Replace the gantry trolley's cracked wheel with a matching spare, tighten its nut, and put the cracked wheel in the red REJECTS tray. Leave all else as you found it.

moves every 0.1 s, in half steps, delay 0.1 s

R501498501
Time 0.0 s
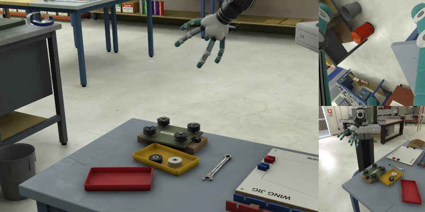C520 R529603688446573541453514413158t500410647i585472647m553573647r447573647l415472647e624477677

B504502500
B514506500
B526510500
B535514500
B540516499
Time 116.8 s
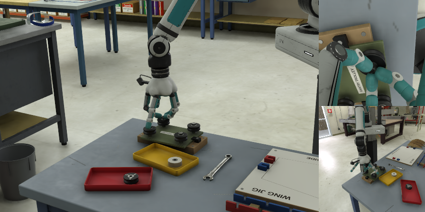C520 R496654645503600496599497489008t500488632i609465633m507510632r493510632l390464632e557511657

Ri505498494r507491491
hold
hold
hold
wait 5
R501498501501532499500
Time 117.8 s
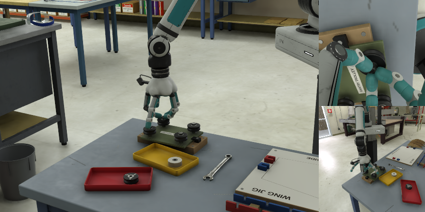C520 R496654645503600496599497489008t500488632i610464631m507510633r493510632l389464630e557511657

R501498501502564496500
R501498501502582496500
R501498501503594497500
R501498501503600497500
R501498501502602496500
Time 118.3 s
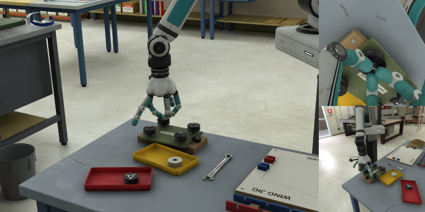C520 R496654645503600496576495435008t500488632i610464631m507510633r493510632l389464630e558511657

R501498501503602494500
R501498501503602494500
R501500501502602496500
R501500501502602496500
R501498501503600494500
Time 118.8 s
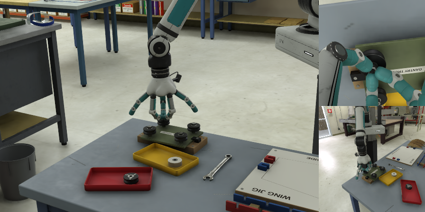C520 R496654645503600496487496401008t500488632i610464631m507510633r493510632l389464630e557511657

R501498501503600494500
R501500501502602496500
R501498501502602496500
R501498501503602494500
R501500501503602494500
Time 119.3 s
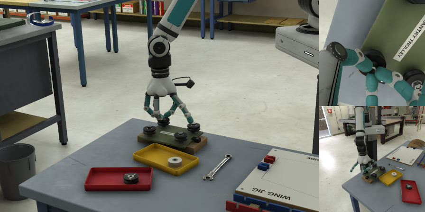C520 R497654644503600495411500455008t500488632i610464631m507510633r493510631l389464630e557511657

R501498501503602497500
R501498501503602497500
R501500501502600496500
R501498501502600496500
R501498501503602494500
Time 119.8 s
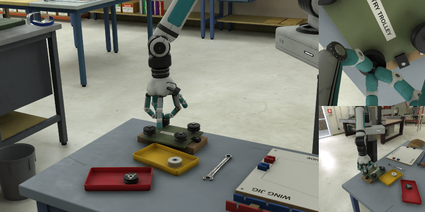C520 R496654644502600496413504549008t500488632i610464631m507510632r493510631l389464630e557511657

R501500501503602494500
R501498501502602496500
R501498501502602496500
R501500501503600494500
R501500501503600494500
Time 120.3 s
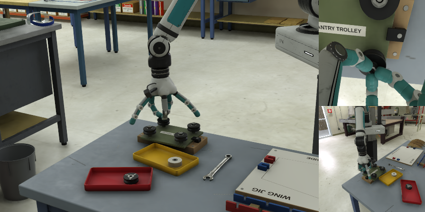C520 R496654644503600495493505600008t500488632i610464631m507510632r493510632l389464630e557511657

R501500501503602497500
R501500501503602497500
R501500501503600494500
R501500501503594494500
R501500501502582496500
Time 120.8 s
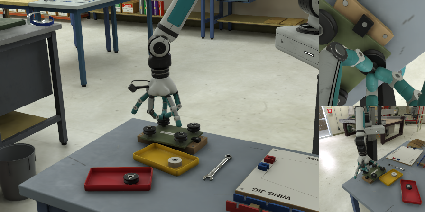C520 R496654644503600496579501562008t500488632i610464631m507510632r493510632l389464630e557512657

R501500501501552499500
R501500501500520500500
R501500501500504500500
hold
hold
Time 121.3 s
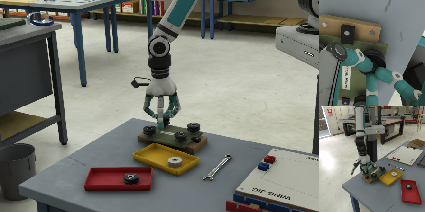C520 R496654644503600496597499524008t500488632i610464631m507510633r493510632l389464630e557511657

R501500501500496500500t500511490m493490491r506492492
R501500501500490500500t500505496i501500499m497495497r503496497
R501500501499470501500t500499500i501500500m500499500r501500500
R501500501497444503500i501500500m501500500r500501500
R501498501497420503500t500499500i499500500m501501500r499501500
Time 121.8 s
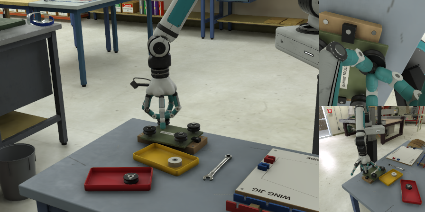C520 R496654645503600496594499534009t500488632i610464630m507510633r493510632l389464630e557512657

R501498501498404504500t500499500r499501500
R501500501497398506500t500498500m501502500r499502500
R501500501496398504500t500496500m503503500r498504500
R501498501496398504500m503503499r498505500
R501498501497398506500i503499498r499502500l499500500
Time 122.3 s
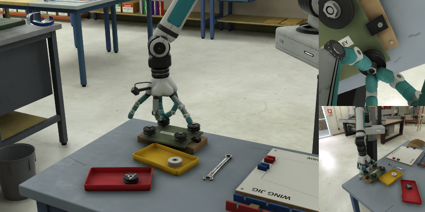C520 R496654644503600496533503594015t500484632i607465632m509513633r491512632l389464630e557512657

R501498501497398506500i501500500m501501500
R501498501498398504500i504499498
R501498501497398503500l499500500
R501498501496398504500i503499498
R501498501497398506500
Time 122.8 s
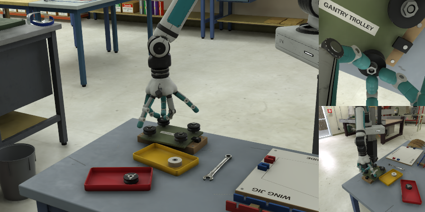C520 R496654644503600496439505579020t500482632i612464630m511515633r490514632l387463629e557512657

R501498501497398506500r500500501
R501498501497398503500
R501498501498398504500
R501498501497398506500
R501498501496398504500
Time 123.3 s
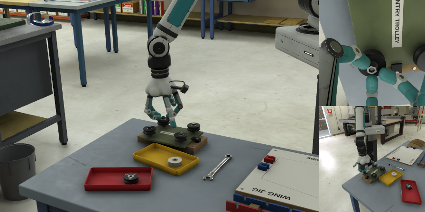C520 R496654644503600496400503493020t500482632i613463629m511515633r490515633l387463629e557512657

R503498503496398504500
R501500501497398506500
R501498501497398506500
R503498500498398504500
R501498501498398504500
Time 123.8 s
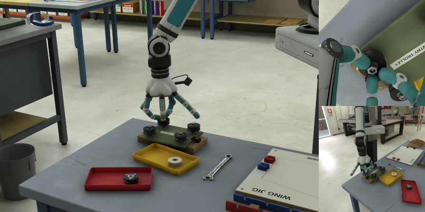C520 R496654644503600495451497413020t500482632i613463629m511515633r490515633l387463629e557512657

R501498501497398506500
R501498501497398506500
R501498501497398506500
R501498501497398503500
R501498501497398503500
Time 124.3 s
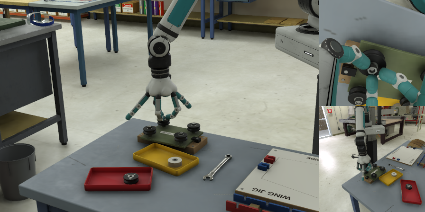C520 R496654644502600496546495411020t500482632i613463629m511515633r490515633l387463629e557511657

R501500501497400506500
R501498501497408506500
R501498501498418504500
R501498501497446503500
R503498503499480501500
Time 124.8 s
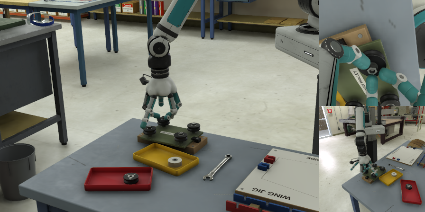C520 R496654644503600496598497482020t500482632i613463629m511515633r490515633l387463629e557512656

R503498503500496500500
hold
Rm499500500r500499500
Rt500504500m497497500r502496500
R503498500500502500500m497496500r503496500
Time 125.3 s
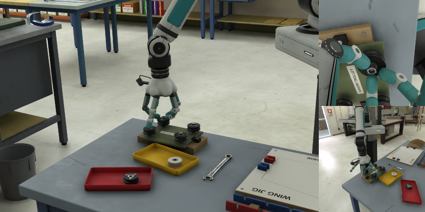C520 R496654645503600496600497491019t500482632i613463629m511515633r490514633l387463629e557512657

Rt500505501m497496500r503496500
R501500501500502500500t500505501m497496500r503496500
R501500501t500499500m499498500r501499499
R501500501500502500500t500505495i498501502m497496496r503495495l501500501
R501500501t500512489i495502504m493490490r507490490l504501503
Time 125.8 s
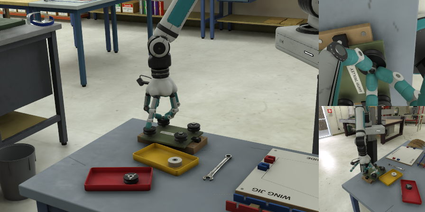C520 R497654644503600496599497490010t500487633i613463629m508511634r492510633l387463629e557512657

Rt500518484i494502505m490486485r511486485l507502506
Ri494502505
Ri494502505m490486486r511486486l506502505
Ri500500499l501500500
Ri506498494l495498494
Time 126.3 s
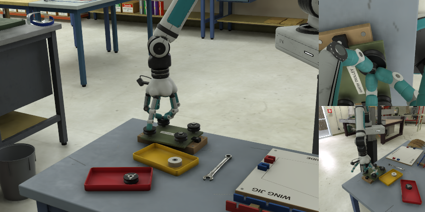C520 R497654644503600496599497489008t500488632i605466636m507510632r493510632l395466636e557512656

Rl494498494
Rl494498495
hold
hold
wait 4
R501498501500530500500
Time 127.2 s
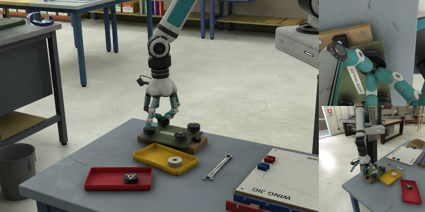C520 R497654644503600496599497489008t500488632i610464630m507510632r493510632l388463629e557512656

R501498501501562499500
R501498501502584496500
R501498501502596496500
R501498501503600494500
R501498501503602494500
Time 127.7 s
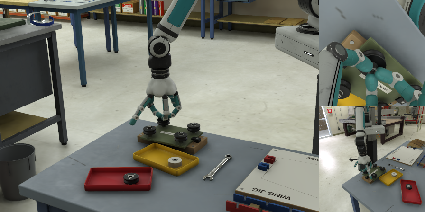C520 R496654644502600495569495428008t500488632i610464630m507510632r493509632l388463629e557511657

R501498501502602496500
R501498501502600496500
R501498501503602494500
R503498500503602494500
R504498502503600494500
